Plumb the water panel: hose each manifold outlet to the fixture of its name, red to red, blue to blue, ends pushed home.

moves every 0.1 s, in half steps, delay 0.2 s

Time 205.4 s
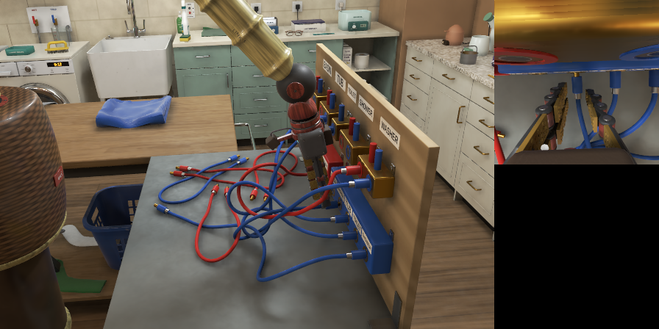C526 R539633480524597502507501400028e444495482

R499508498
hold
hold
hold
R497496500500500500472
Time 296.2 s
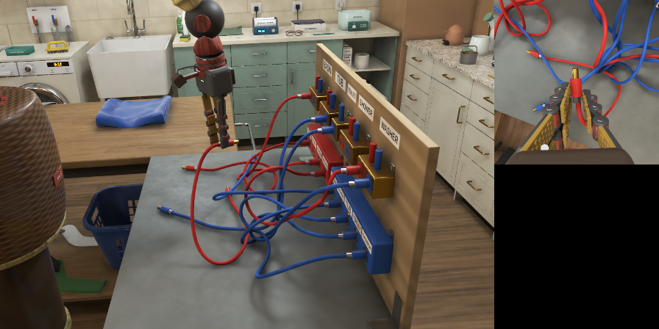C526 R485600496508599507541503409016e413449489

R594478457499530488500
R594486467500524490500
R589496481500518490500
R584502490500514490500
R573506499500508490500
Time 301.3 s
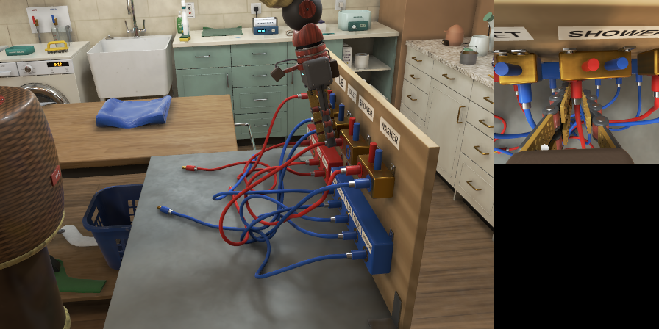C526 R541598486523596482506480402016e438477493

R519496492540498496500
R519496492540500496500
R519496495532502495500
R517496499519504495500
R508496501509504498500
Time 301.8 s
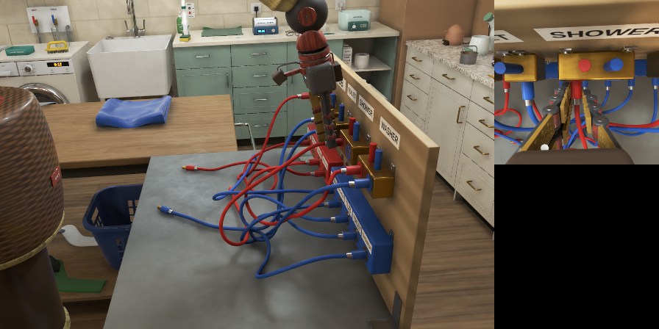C526 R542598485521597511509509401016e438477482

R498496501
R497496502502502499500
hold
hold
R497498500502502499515
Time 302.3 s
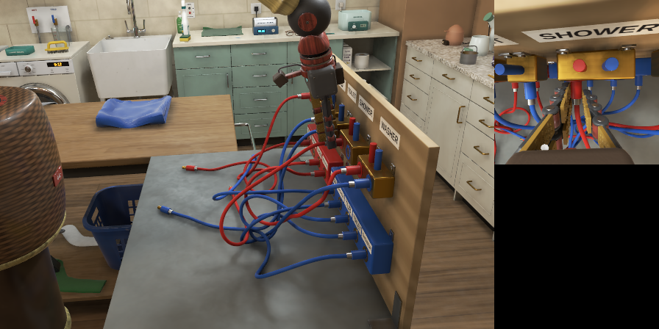C526 R542598485520597514507513401016e437476481

hold
hold
hold
R494496499500500500500
hold
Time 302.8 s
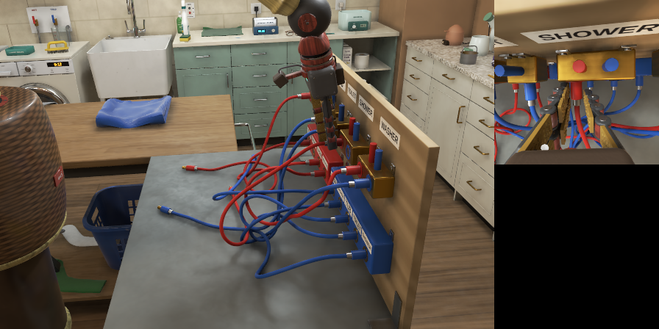C526 R542599485521597514507513401028e437475481

hold
hold
hold
hold
R496488498
R493478498497500500500
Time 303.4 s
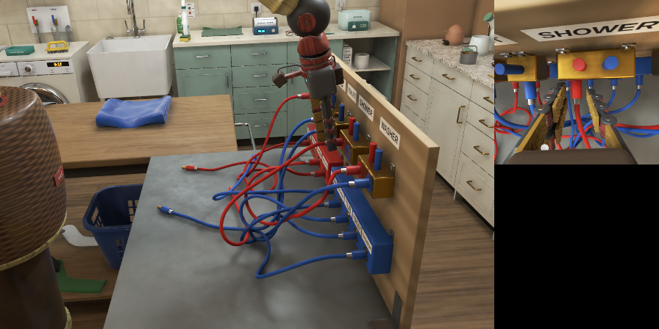C526 R542598485521597514507513401031e437475481

R488464497497498500500
R481456502497496500500
R472452509497488500500
R460456521494476499500
R448464538494464499500
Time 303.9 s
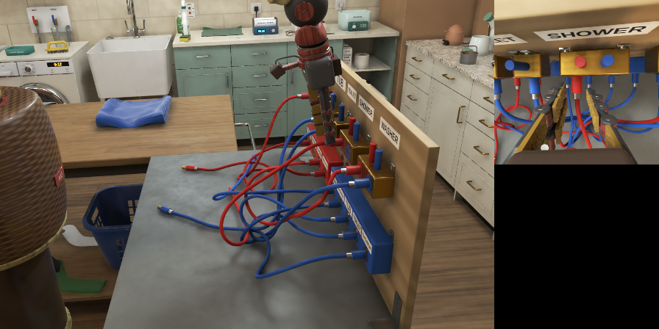C526 R539591485521597513509511401031e433468482

R438476554494454499500
R428490567496444501500
R421502574497436500500
R418512580497432500500
R419516578497432500500
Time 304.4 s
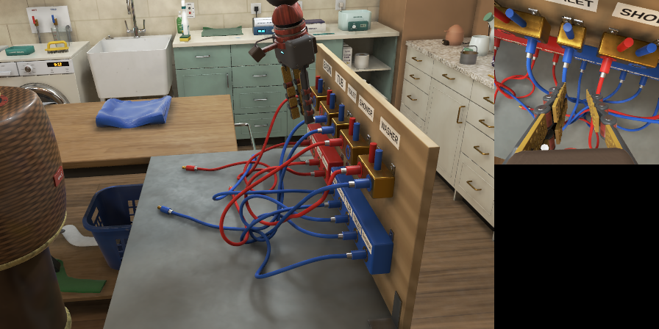C526 R524585497516597515547506412031e424457488

R422522579499434498500
R422530576500436500500
R426542571500438500500
R431550564499440498497
R436558561500446497497
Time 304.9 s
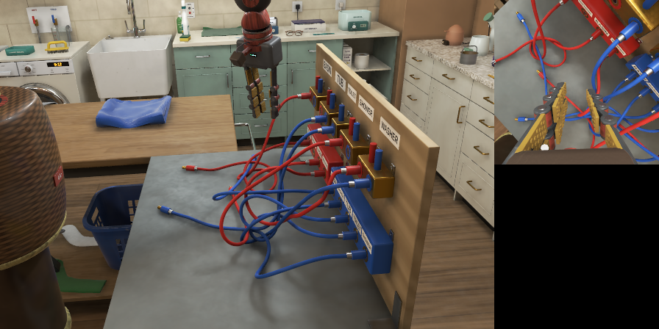C526 R504592518507598520589503454031e420455497

R439562558500450497500
R445564550502454499500
R450562544502460499500
R460556534502468499500
R468544527502476499500
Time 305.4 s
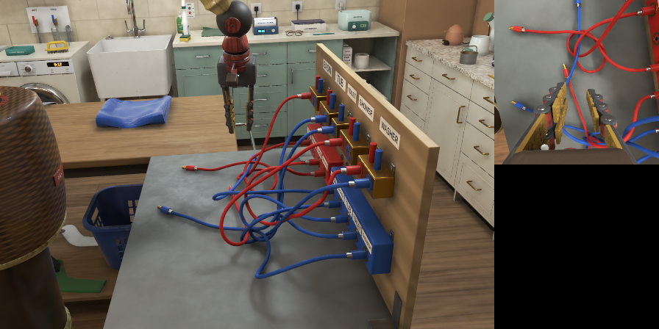C526 R489609534499598521600501499028e422462506

R476530518502482499500
R485518510502488499500
R492506503
hold
hold
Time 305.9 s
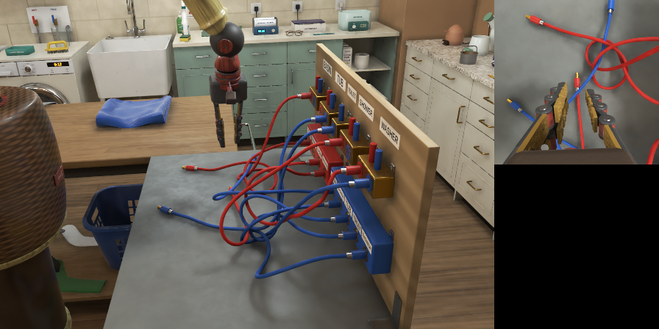C526 R483619540496598521599500517028e423467509

R497510502
R495528507
R491556512499502498500
R491578517499504498500
R489592521500504500500
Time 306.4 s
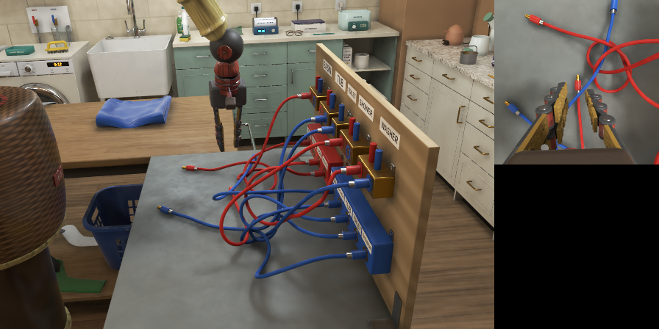C526 R482625542496598521599500516028e425471511

R492594522502504499500
R490590520500504497500
R491582517
R494564512
R496550508
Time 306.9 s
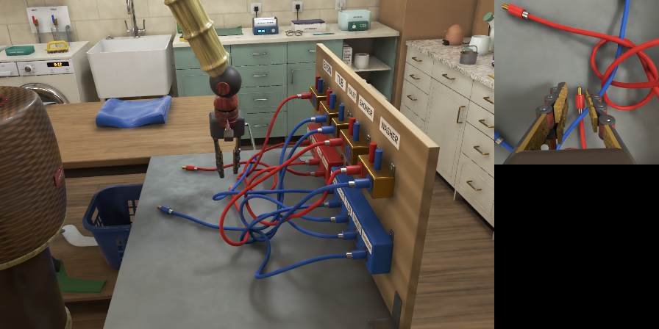C526 R480650548497598520599500513028e432490518

R498532504
R500518503
R506506498
R511500491
R511496481
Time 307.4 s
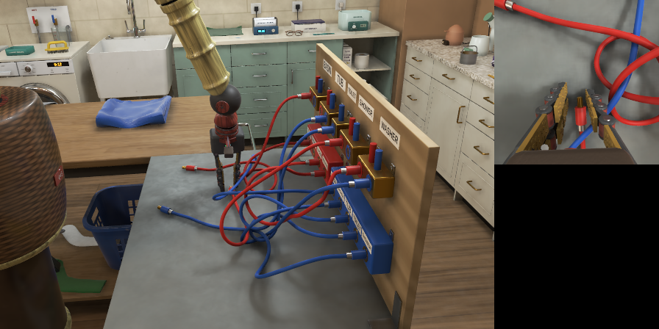C526 R481659550498598520599500513028e434498519

R506496472
R504496466
R501498466
R501498469
R501498472
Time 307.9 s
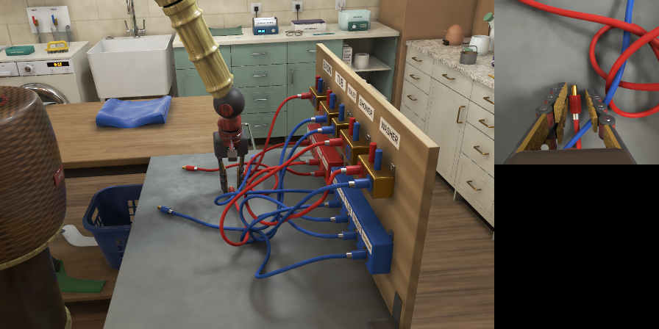C526 R483659543498598520599500513028e435499515

R501498479
R499500488
hold
R498498497
hold
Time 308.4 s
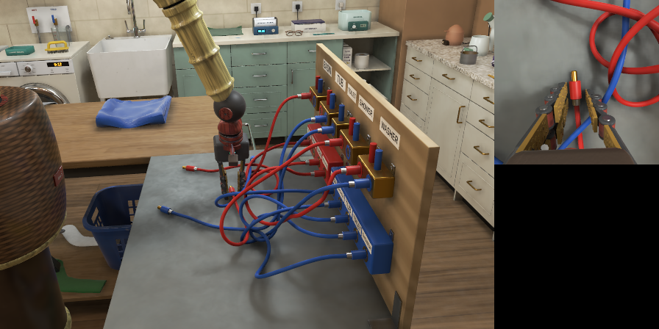C526 R483659539498598520599500513028e435499512

hold
R498498494
R499498493500500500472
hold
R499498496
R498498497
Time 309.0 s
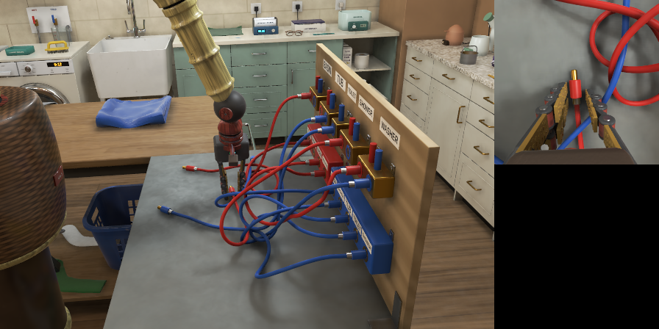C526 R483659539497598520599500513028e436499512

hold
hold
hold
hold
hold
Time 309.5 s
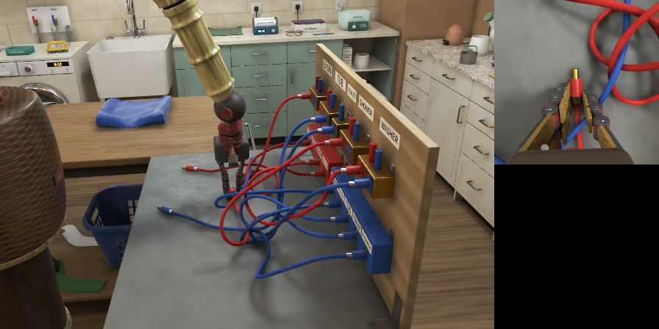C526 R483659538497598520599500513017e436499512

hold
hold
hold
hold
hold
